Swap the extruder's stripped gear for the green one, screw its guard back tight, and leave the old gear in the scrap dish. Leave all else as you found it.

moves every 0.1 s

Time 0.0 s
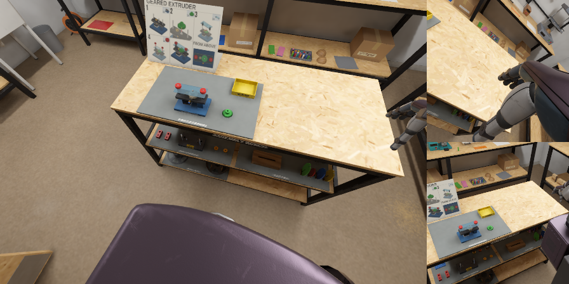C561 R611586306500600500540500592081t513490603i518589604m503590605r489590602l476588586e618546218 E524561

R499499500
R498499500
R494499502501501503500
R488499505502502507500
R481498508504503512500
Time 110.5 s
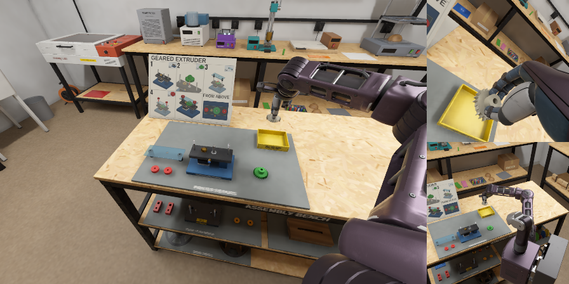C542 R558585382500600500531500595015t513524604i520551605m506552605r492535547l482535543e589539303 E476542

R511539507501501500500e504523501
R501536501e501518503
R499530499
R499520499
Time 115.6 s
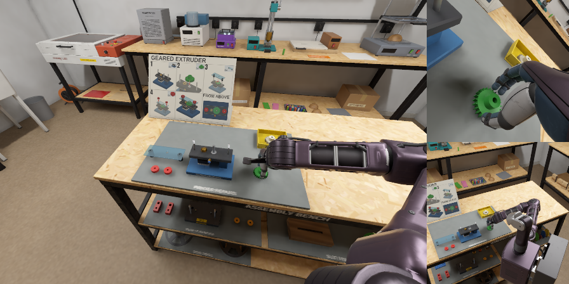C542 R543614342500600500517500599038t512514604i520565605m506565605r491534555l482533550e600555293 E476542

R500500499
Ri500495500m500495500
Rt500504500i500495500m500495500
Rt500504500i500495500m500495500
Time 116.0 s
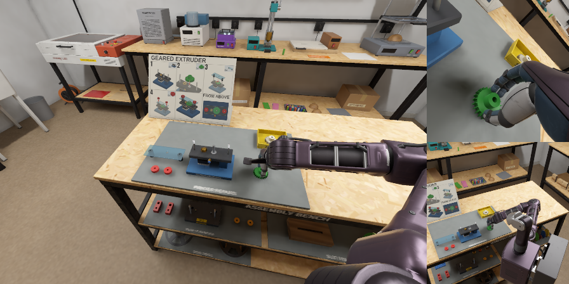C542 R543614342500600500517500599027t513519604i520559605m506559605r491534555l482533550e600555292 E476542

Ri500495500m500495500
Rt500504500i500495500m500495500
Rt500504500i500495500m500495500
Rt500504500i500495500m500494500
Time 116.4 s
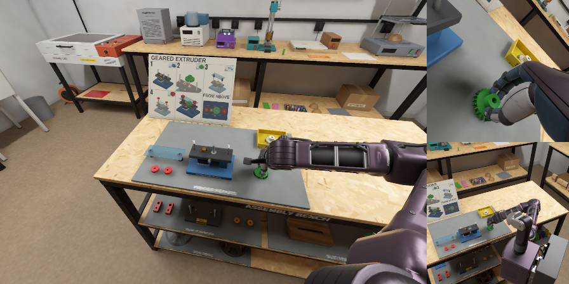C542 R543614342500600500517500599018t513522605i520553606m506553606r491534555l482533550e600555292 E476542

Rt500499500i499500500m500497500
Rt501506499i499497499m500498499
Rt501513496i499495498m499496497r500500498l500500498
hold
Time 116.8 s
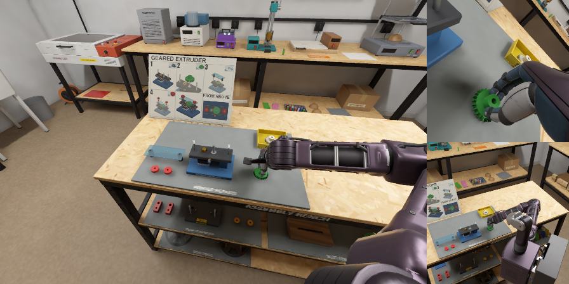C542 R543614342500600500517500599016t513523605i520552606m505551605r491534555l482533550e600555292 E476542

Rt501512497i499494498m500495498r500500498
Ri499493498r500500498l501500498
Rr500500498
Rr500500498l501500498
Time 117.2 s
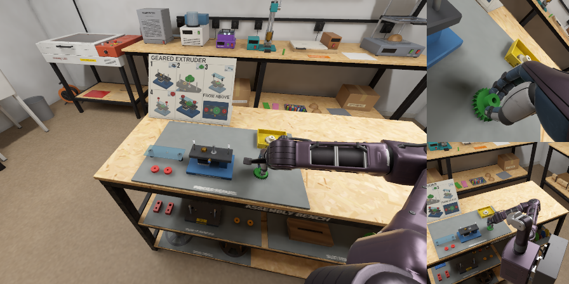C542 R543614342500600500517500599015t513524604i520552605m506551605r491534552l483533547e600555292 E476542

hold
Rm499495498r500500498l500500498
R499494500
R499485500
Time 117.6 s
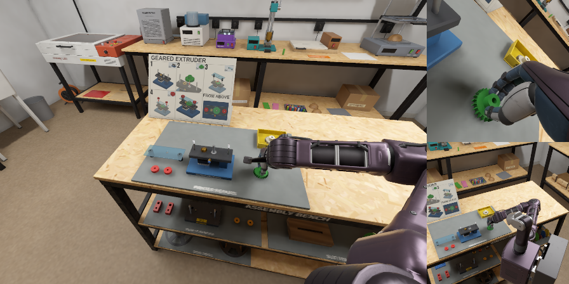C542 R543613342500600500517500599015t513524604i520552605m505551605r492534550l482533545e600555292 E476542

R498480500r500501498l500501498
R496479500
R495480500
R494480501t501512497r500501499l500501499
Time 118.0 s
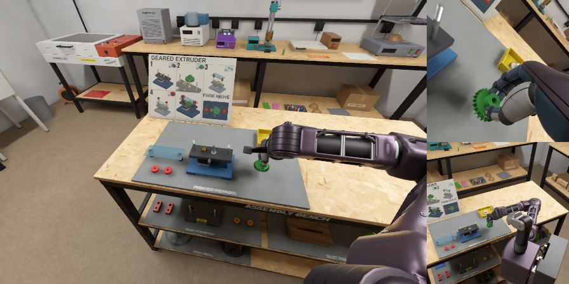C542 R541604342500600500517500599015t513524604i520552605m505551605r492535548l482534543e600554292 E476542

R489472502m500494498r500501499e492474508
R482460503i498493498e486452511
R477452505t501513497e480446512
R473450506t501514496i498492498m500494497e477449510
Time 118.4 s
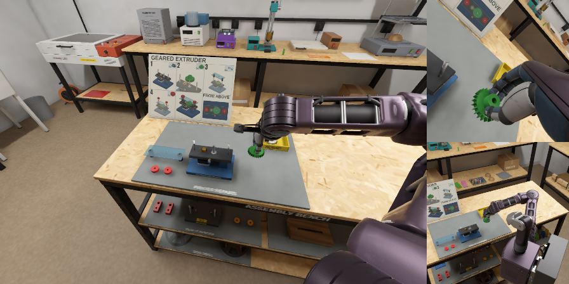C542 R534587344500600500517500598015t513524605i520552606m505551606r492536547l482535543e595537296 E476542

R465464507e468457515
R456478509e458462521
R451492510t501515495i499491497e453470523
R449499510500499500500
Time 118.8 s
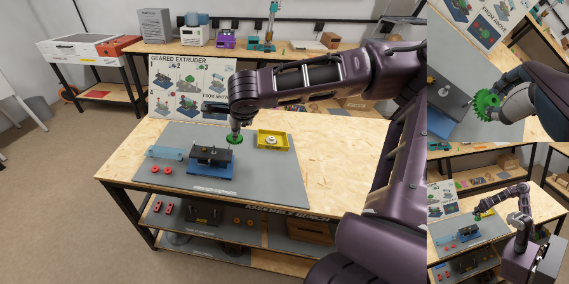C542 R515579348501600500517500598015t513524604i520552606m505551605r492536547l482535543e577520305 E476542

R454504509m500493497
R464510507
R479515504
R492517501
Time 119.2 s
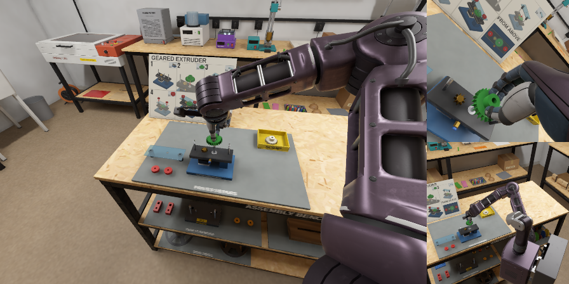C542 R502584351501600500517500599015t512524604i520552606m506551605r492536547l482535543e561518312 E476542

R499513499
hold
hold
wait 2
R500500500
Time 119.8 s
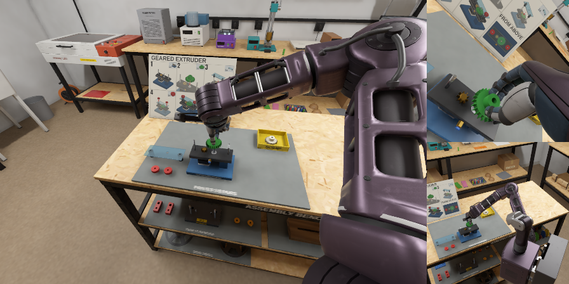C542 R502587350500600500517500599015t512524604i520552606m506551605r492536547l482535543e561519313 E476542

R500501500
R500502500
R500503499
R500503499
